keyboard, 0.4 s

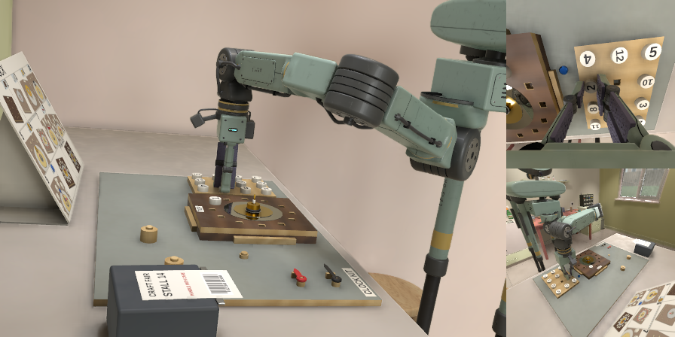R -21 339 1252, 0 100 0, -12 0 99, 21. Base. Camera 383, 3 24 97, 99 -11 0

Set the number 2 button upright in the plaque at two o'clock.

> d1 r18 s3 e4 x21
